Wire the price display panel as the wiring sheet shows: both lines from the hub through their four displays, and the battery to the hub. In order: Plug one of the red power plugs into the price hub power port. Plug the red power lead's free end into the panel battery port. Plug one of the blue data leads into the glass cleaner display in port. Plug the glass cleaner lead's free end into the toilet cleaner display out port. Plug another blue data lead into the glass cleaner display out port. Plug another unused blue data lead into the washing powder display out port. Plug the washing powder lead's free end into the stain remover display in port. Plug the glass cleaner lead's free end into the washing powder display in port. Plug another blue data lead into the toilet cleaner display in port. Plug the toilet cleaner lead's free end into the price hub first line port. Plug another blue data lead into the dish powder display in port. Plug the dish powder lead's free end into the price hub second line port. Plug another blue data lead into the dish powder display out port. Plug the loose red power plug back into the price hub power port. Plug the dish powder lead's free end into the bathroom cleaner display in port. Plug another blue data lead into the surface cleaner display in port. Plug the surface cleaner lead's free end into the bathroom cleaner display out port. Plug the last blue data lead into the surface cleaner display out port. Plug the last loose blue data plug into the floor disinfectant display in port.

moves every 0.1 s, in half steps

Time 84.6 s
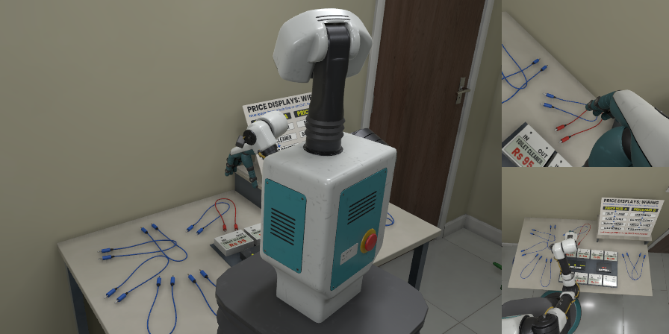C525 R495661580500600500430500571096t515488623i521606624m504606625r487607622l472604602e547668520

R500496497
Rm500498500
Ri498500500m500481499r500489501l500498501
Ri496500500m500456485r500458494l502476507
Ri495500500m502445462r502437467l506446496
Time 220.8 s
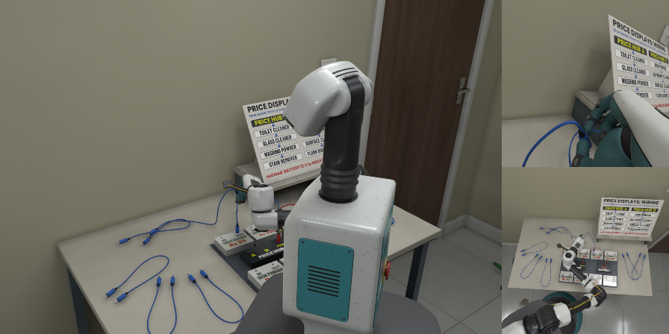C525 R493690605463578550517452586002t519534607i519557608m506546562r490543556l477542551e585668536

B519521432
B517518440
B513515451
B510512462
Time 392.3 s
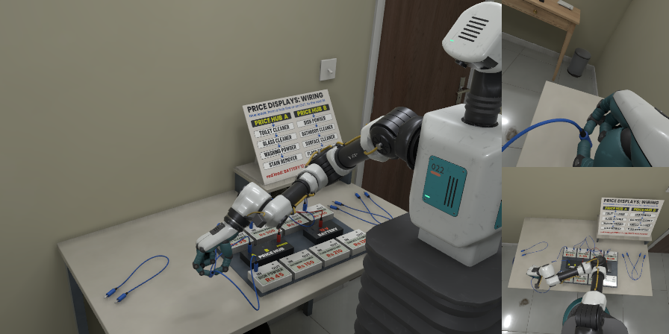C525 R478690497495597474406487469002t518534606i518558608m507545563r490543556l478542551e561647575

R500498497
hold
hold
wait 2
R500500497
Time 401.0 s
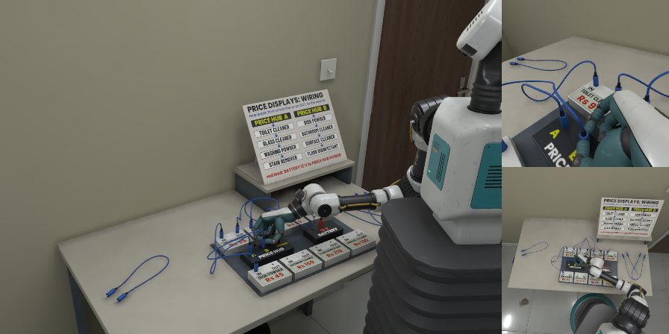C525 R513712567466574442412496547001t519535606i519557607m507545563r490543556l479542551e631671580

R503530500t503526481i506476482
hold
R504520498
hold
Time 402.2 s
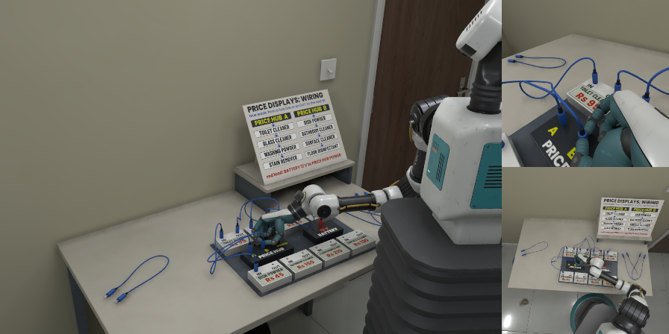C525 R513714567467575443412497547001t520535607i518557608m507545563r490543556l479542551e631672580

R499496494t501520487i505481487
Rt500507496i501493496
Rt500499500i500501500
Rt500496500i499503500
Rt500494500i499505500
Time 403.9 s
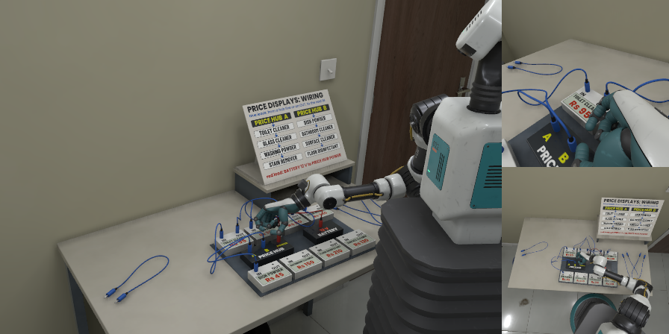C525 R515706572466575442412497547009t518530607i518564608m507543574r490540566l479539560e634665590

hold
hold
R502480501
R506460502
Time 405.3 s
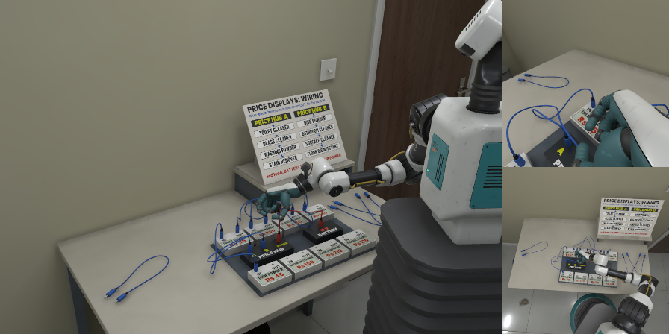C525 R516691569466573441412497546009t518530607i518564608m507543574r490541566l478539562e634658599

Rr499499499l502501495 B509504505
R500492497502500497500 B519507510
R494494495l503501495 B528511515
B536515519
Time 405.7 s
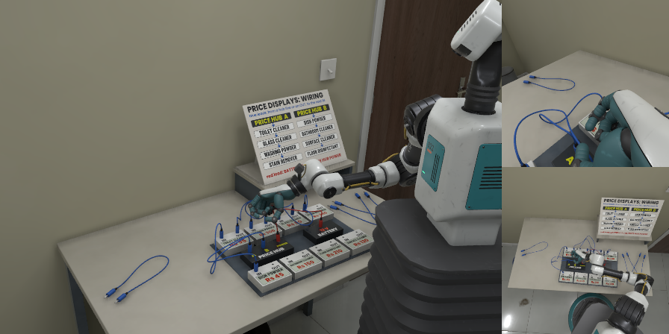C525 R509691564467573440410497544009t518530607i518564608m507543574r489540565l477539560e625658596

B542518523
Rr501500501l503501499 B546519525
B548520526
R500500497l502501500 B547520526
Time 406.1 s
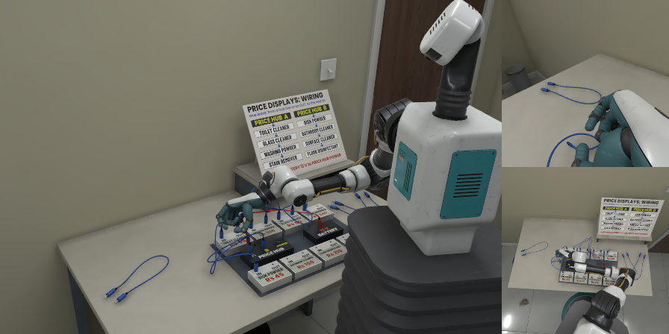C525 R485690546472574438407497538009t518530607i518564608m507543574r490540566l479540556e599657588

Rl502501501 B545519525
Rl503500503 B540517522
Rl500499502 B533514518
Rl499499502 B525511514
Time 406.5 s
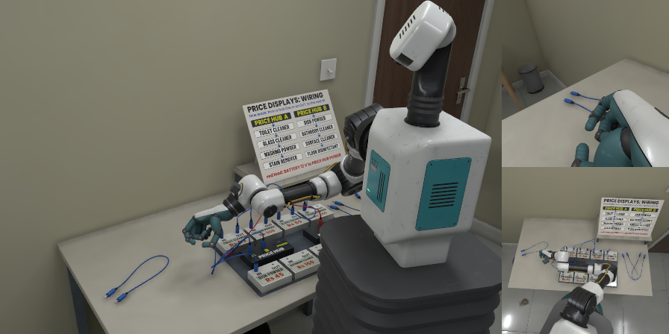C525 R466690529476574437405497532009t518530607i518564608m507543574r490540567l481540557e576657577

B515506508
Rl500500502 B507502503
Rl500500501 B506501503
B513503507
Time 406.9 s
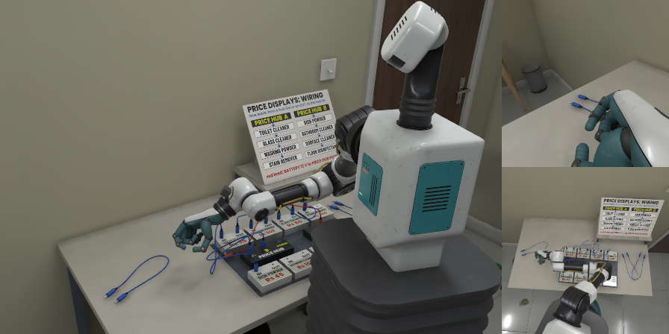C525 R460690523478574437404497529009t518530607i518564608m507543574r490540567l479539559e570656575

B523505512
B532506516
B539508519
B544510522
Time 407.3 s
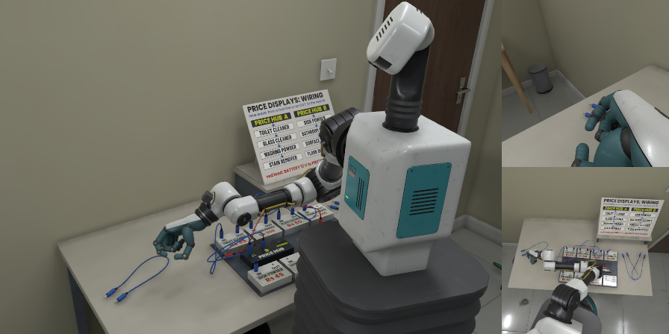C525 R446690512481574436403497525009t518530607i518564608m507543574r490540567l479539559e553658567

B547511524
B548511525
B547510524
B544509523
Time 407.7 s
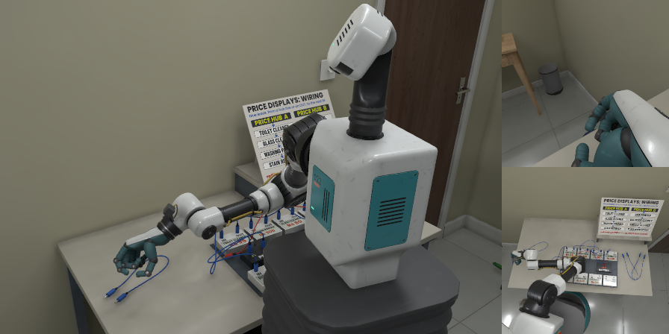C525 R426690493486574435402497518009t518530607i518564608m507543574r490540567l479539559e529657557

B540509520
B533507517
B525505513
B516503508
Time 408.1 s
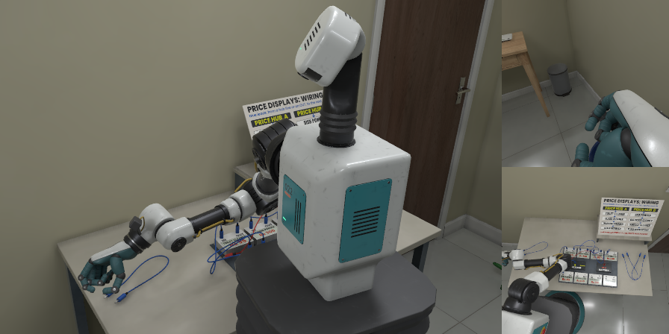C525 R411691478489574434401497513009t518530607i518564608m507543574r490540567l479539559e511657547

hold
hold
hold
hold
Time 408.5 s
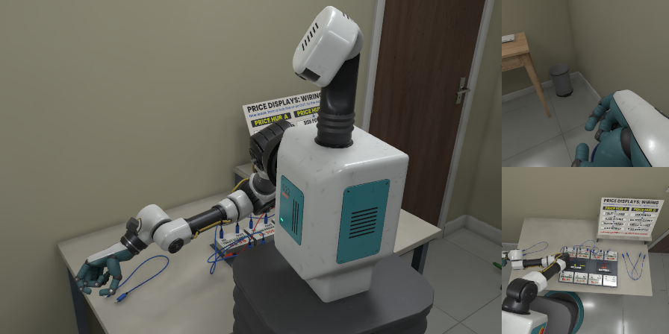C525 R410690477489574434401497513009t518530607i518564608m507543574r490540567l479539559e509657547

hold
hold
hold
hold
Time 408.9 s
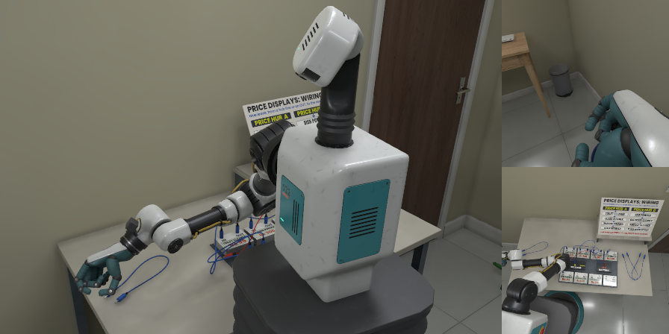C525 R410690477489574434401497513009t518530607i518564608m507543574r490540567l479539559e509657546

hold
R499506504507496501500
R498516509516492500500
R496524515523486500500
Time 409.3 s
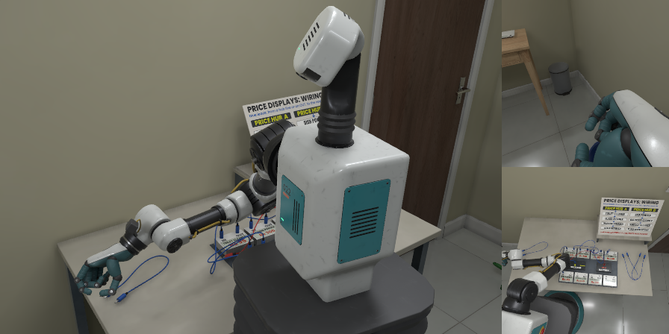C525 R410692478491578437401497510009t518530607i518564608m507543574r490540567l479539559e509657546

R495528519527480501500
R497530523530476501500
R500528523531476499500
R503526522528476499500
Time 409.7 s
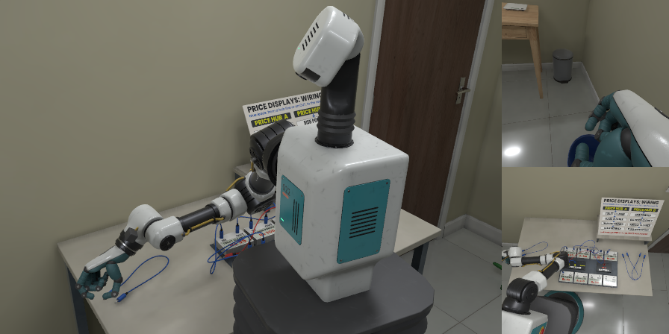C525 R410699483500589454400496493009t518530607i518564608m507543574r490540567l479539559e505656547

R504522521527474498500
R505520519525472497500
R505518519525472497500
R507516521522472497500
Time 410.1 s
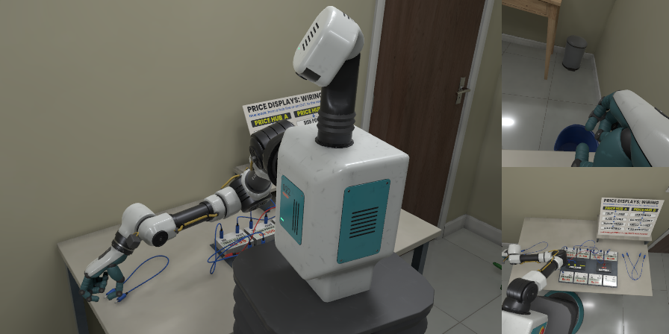C525 R411704489508596472404500473009t518530607i518564608m507543574r490540567l479539559e502655547

R507512521521470499500
R508510519520468498500
R508508519518468496500
R509506517518468496500
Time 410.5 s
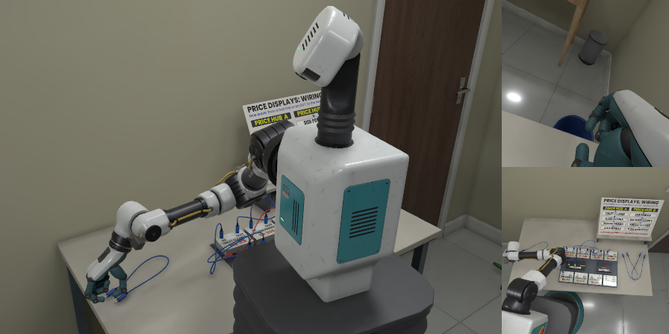C525 R413707494514598488412507453009t518530607i518564608m507543574r490540567l479539559e498653548

R509504517517466498500
R509502517515466497500
R509500517512466497500
R509498517511464496500
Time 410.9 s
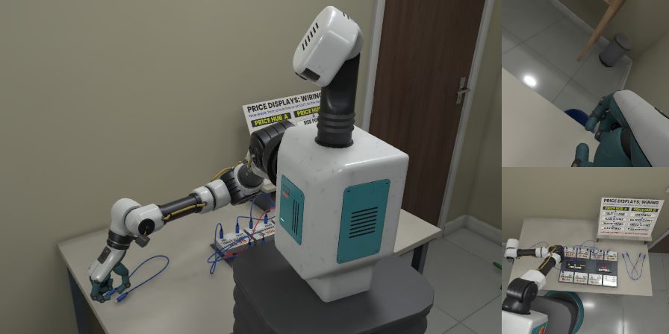C525 R415709499517598503426515434009t518530607i518564608m507543574r490540567l479539559e495651549

R509498517510464497500
R508496516510464497500
R509494515507464498500
R509492515507462498500
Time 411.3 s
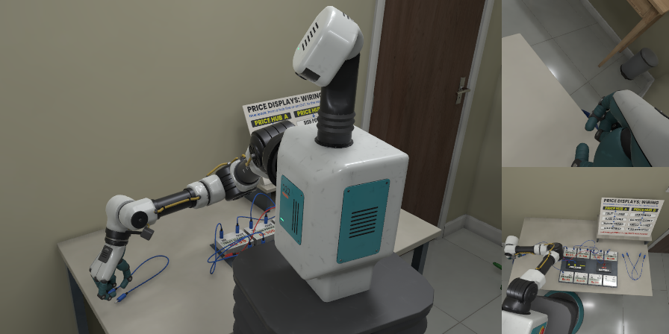C525 R416708503517598513444520420009t518530607i518564608m507543574r490540567l479539559e492648550

R509490515506464499500
R507490513504464498500
R507490513501464498500
R506488512501462498500
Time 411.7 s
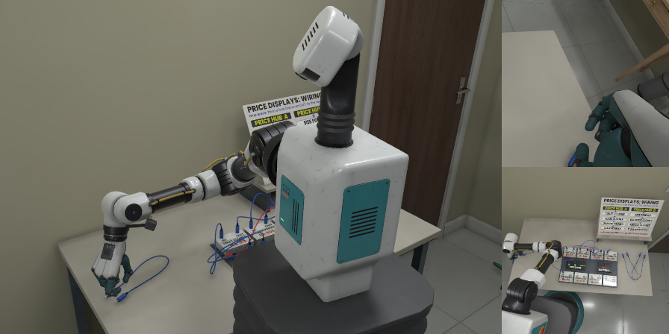C525 R418707507513597520470523407009t518530607i518564608m507543574r490540567l479539559e489645552

R506486512500462500500
R507486511498462499500
R507486511497464500500
R504486511496464499500
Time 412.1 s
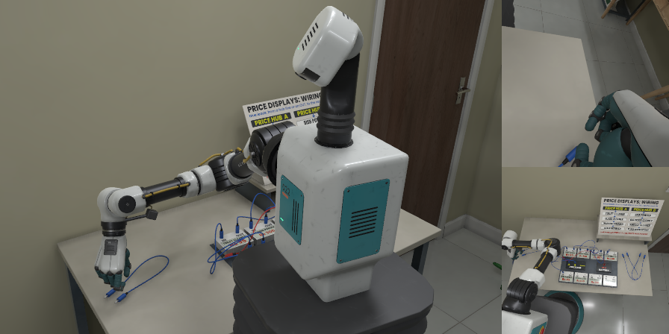C525 R419705510507597522496522403009t518530607i518564608m507543574r490540567l479539559e486642552

R504486511494464501500
R504484508493464502500
R504484508493464502500
R502484507492464501500
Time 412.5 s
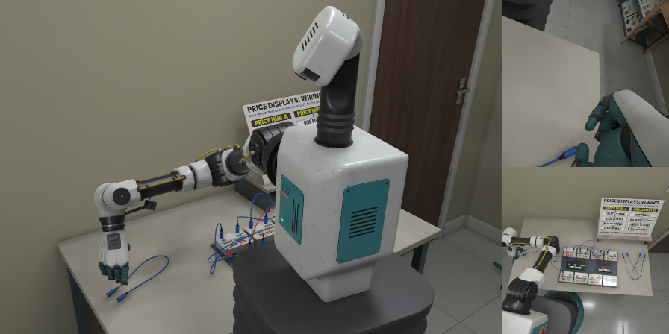C525 R419702512500598518522518404009t518530607i518564608m507543574r490540567l479539559e484640553

R502484507490464503500
R502484507489464504500
R501486508489466504500
R501486506488466503500
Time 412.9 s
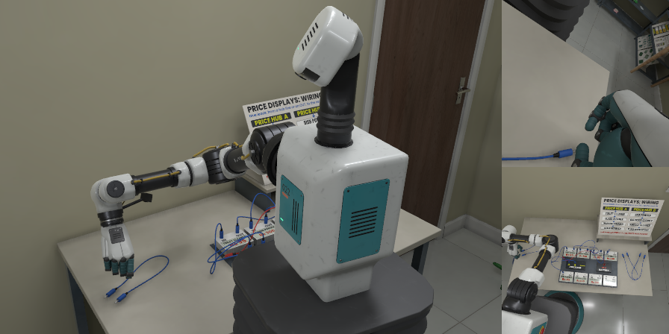C525 R419699513494599510546511412009t518530607i518564608m507543574r490540567l479539559e482638553

R501486506486466504500
R499486504485466506500
R498488506485468506500
R498492503484468508500
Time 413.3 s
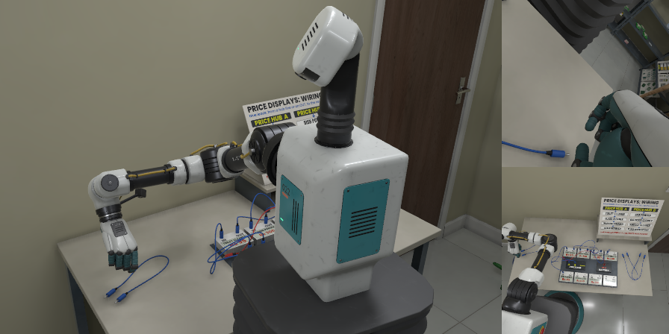C525 R419697514489599499563506423009t518530607i518564608m507543574r490540567l479539559e480637553

R496494502481468508500
R495500503481470508500
R492508504481470511500
R489522504481472511500
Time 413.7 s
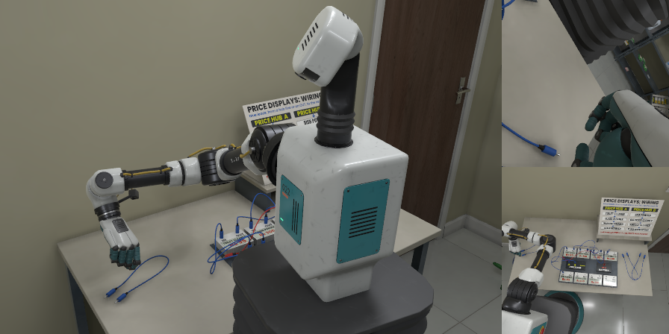C525 R417698515485597480580500441009t518530607i518564608m507543574r490540567l479539559e479639551

R489534504484476510500
R492544501489486507500
R496544499493492505500
R500530497
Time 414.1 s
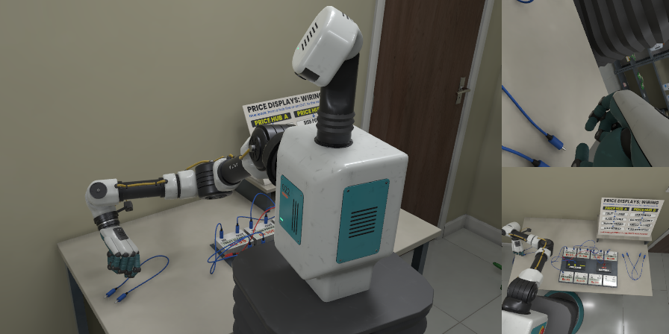C525 R415706515483594469587499451009t518530607i518564608m507543574r490540567l479539559e477646544

hold
hold
hold
hold
hold
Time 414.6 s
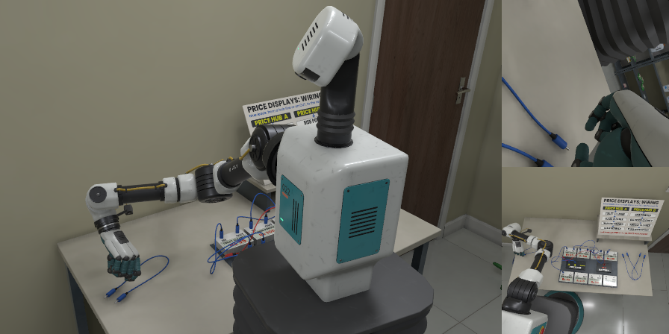C525 R415708515483593469587500451009t518530607i518564608m507543574r490540567l479539559e477647543

R503496500
hold
hold
hold
R504502495493500505500
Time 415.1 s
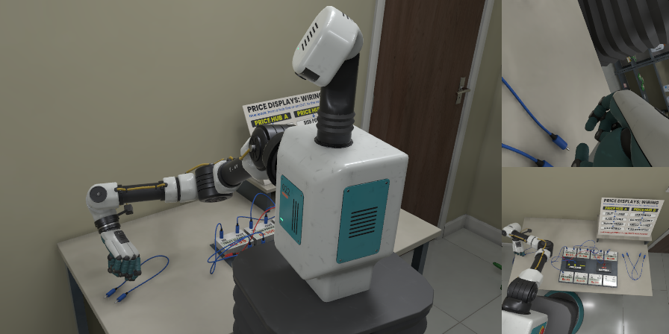C525 R415708515483593469587500451009t518530607i518564608m507543574r490540567l479539559e477647543

R503510492485500509500
R505516494481500511500
R505518494479498511500
R505522494477498513500
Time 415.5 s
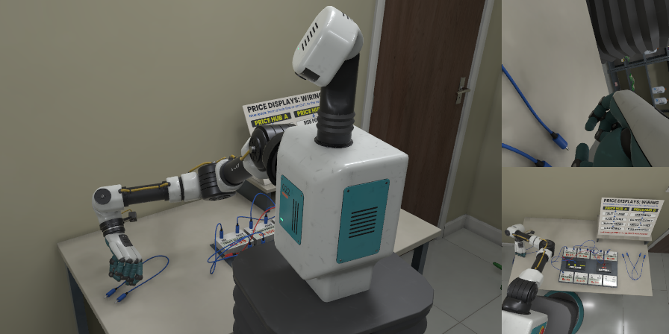C525 R415711514477589460587500451009t518530607i518564608m507543574r490540567l479539559e479647545

R505524494477498513500
R505526494480500512500
R504528495481500511500
R504530495
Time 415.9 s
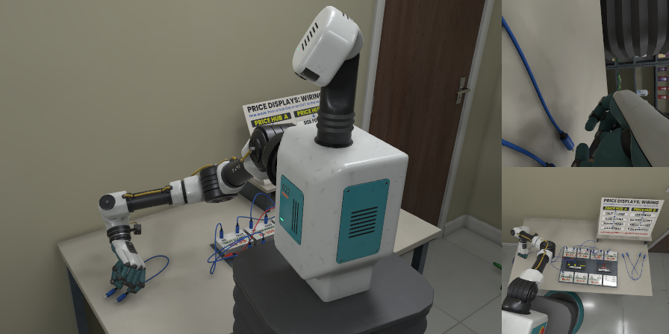C525 R416717512470578445588500452009t518530607i518564608m507543574r490540567l479539559e480649544

R501528496
R504522495
R505514497
R505508497
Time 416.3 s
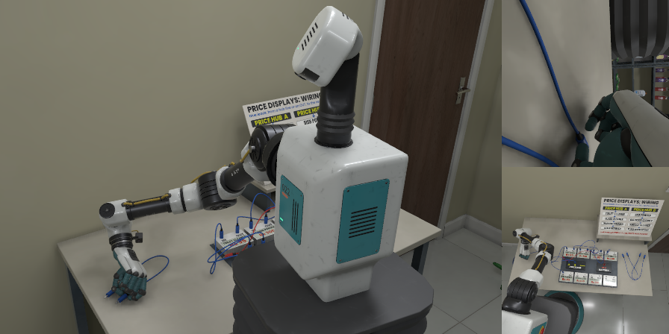C525 R416722512470577444588500452009t518530607i518564608m507543574r490540567l479539559e480652541

R505506497
hold
hold
Rt500505500i500496500
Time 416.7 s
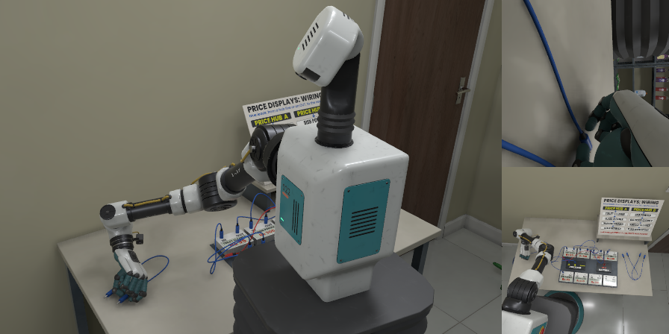C525 R416723511469577444588500452008t517530606i518564607m507543574r490540567l479539559e480652540

hold
Ri501496500
Ri501496500
Ri501496501
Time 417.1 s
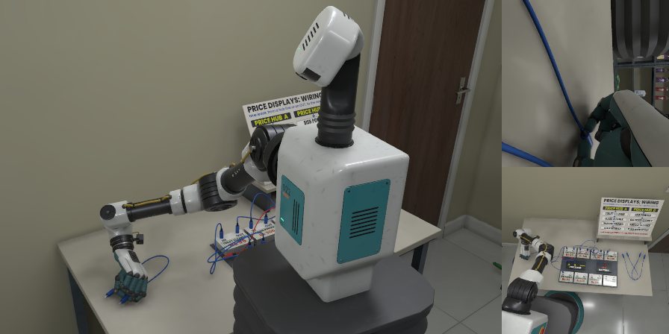C525 R417723511470577444588500452002t517534606i518561607m507543574r490540567l479539559e480652540

Ri500496501
Rt501501498i500498499r500500499
Rt501506496i501494496m500500497r500500497l500500498
Rt502510494i502491494
